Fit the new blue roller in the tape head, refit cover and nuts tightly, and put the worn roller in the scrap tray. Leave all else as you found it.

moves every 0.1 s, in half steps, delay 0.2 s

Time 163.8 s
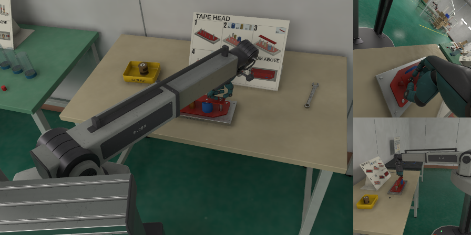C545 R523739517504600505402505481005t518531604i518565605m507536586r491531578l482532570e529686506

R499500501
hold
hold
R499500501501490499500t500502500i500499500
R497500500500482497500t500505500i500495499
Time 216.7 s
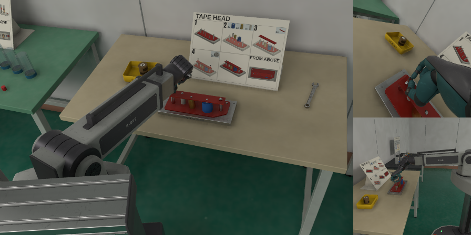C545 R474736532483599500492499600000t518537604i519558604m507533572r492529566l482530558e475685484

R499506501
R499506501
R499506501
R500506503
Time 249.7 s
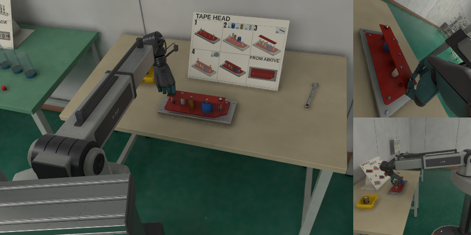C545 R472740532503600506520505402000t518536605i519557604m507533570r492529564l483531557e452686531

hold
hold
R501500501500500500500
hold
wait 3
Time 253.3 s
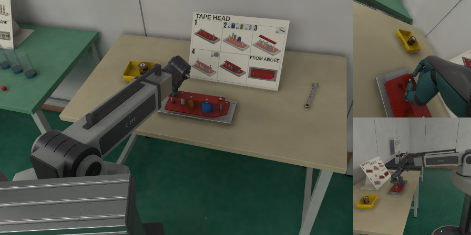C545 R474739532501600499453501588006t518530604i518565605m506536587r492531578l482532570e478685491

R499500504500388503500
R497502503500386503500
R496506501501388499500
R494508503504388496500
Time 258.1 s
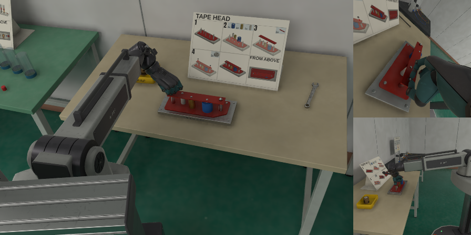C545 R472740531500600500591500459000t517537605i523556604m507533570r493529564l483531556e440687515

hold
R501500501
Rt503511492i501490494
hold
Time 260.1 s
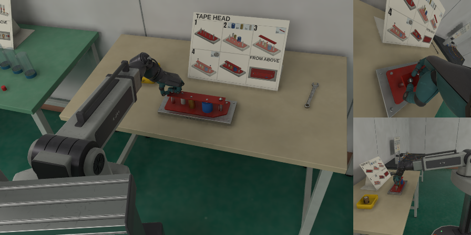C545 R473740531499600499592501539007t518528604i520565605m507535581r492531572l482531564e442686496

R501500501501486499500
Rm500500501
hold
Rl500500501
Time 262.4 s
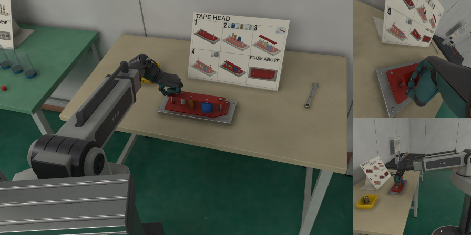C545 R473741531500600500597500526000t518536604i519557603m507532577r492529570l484530560e441687496

R500504503497538500500
R500504503499536499500m500500497r500500497
R500504503500536500500
R500504503500538500500m500501498r500500497
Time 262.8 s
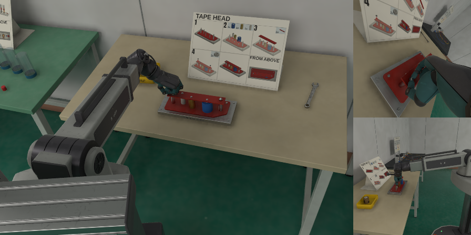C545 R473741531500600500600500499000t518536604i519557603m507531573r492529566l483531557e439687503

R500504503499538501500
R500504503497538500500
R500504503499538499500
R500504503500538500500
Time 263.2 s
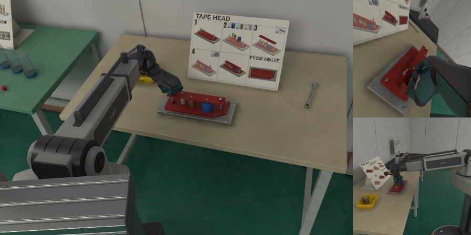C545 R472741531500600500596500472000t517536604i519557603m507532570r492528565l483531556e439687510

R500504503499538501500
R500504503499538501500
R500504503500538500500
R500504503500538500500
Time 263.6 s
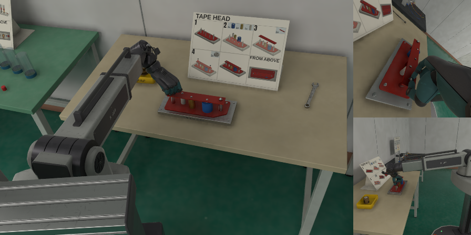C545 R472741531500600500585500447000t516536605i519557603m507532570r492528564l483531556e441687518

R500504503500536500500t505516487i503485490
R501504501500522500500
hold
R501506501500504500500
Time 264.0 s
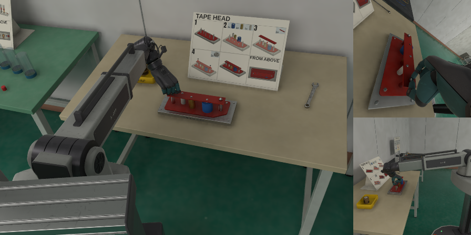C545 R472741531500600501568500427000t515536605i519558604m507532570r492528564l483531556e444688525

hold
hold
R501504501t504513490i502489494
R501502501t502505497i501496498r500500499
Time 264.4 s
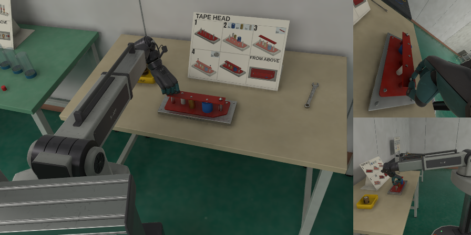C545 R472741531501600501567500426000t516536605i519558603m507532570r492528564l483531556e444688525

R503500503t499500500i499500500r499500500
Rt499499500i498501500r499500500
Rr500500499
Rt500498500i499502500r500500499
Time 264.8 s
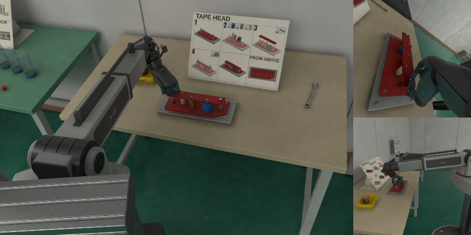C545 R472740531501600501567500426000t515536605i519558603m507532570r492528565l483531556e444687525

Rt500496500i499504501
Rt501493500i499507501m500500504r500500503l500499504
Rt501496500i499505501m500501507l500500505
Rt501499499m500500509r500502509l500501510
R501498501t501500499i500502501m499503509
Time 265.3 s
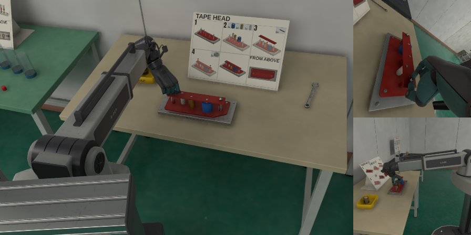C545 R472741531500600501567500426000t516532605i518562604m507532571r492528566l483531557e445687525

R501488501t501496499i500505501r500501505l500500503
R501474501500496500500t500493501i499508500m500501505r499501503l500500504
R500460503497480497500t499491501i498510500m500501503r499501503l500500504
R500452506494462494500t499490502i498510500m500501503l500501505
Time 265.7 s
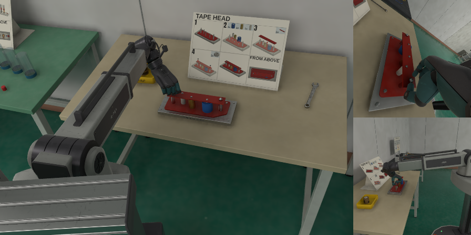C545 R472739532500600501567500426007t517529604i518566605m506534581r492530575l483531566e445687525

R501454510493446490500t498489505i498510506m500501503l500501502
R503462511493440487500t499490506i499509508m500501502l500501502
R503468511493438487500i499506507
R503470514496436487500t500496503
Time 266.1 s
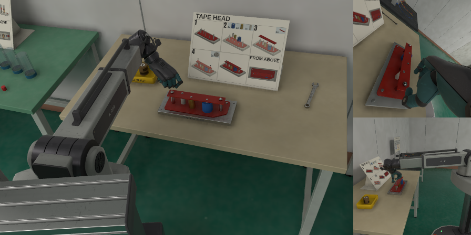C545 R472729533506600497586494450028t516515608i516580609m506535586r491531578l482532569e438679519

R504474516499436484500t500498502
R504474516502436484500
R505474514503436486500
R507474516503436486500
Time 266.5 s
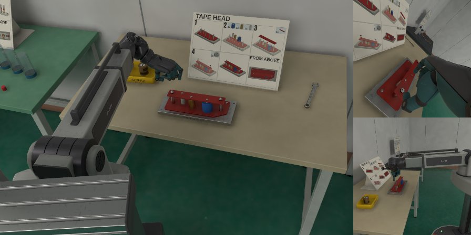C545 R473723535515599498598484489036t515510612i515585614m506536586r491531578l482532570e434677511

R508472517506436486500
R507472518507438487500
R508472517507448490500
R508474517507458493500
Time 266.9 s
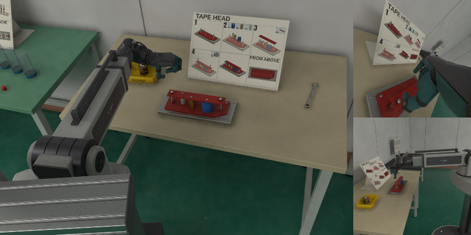C545 R475717539524597509591474534036t515510613i515585614m506536586r491531578l482532570e434675497

R506484511506476494500
hold
R501500501
hold
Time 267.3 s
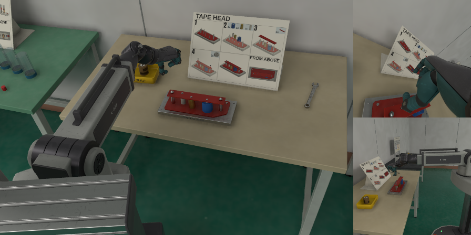C545 R476712542526595520575467558036t515510613i515585614m506536586r491531578l482532570e438673489

hold
hold
hold
hold
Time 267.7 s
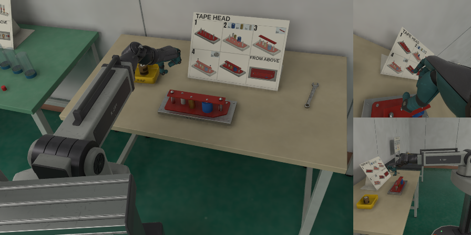C545 R476712542526594520574467558036t515510613i515585614m506536586r491531578l482532570e439673489

hold
hold
hold
hold
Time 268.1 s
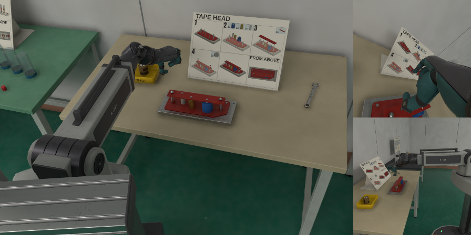C545 R476712542526594520574467558036t515510613i515585614m506536586r491531578l482532570e439673489

done
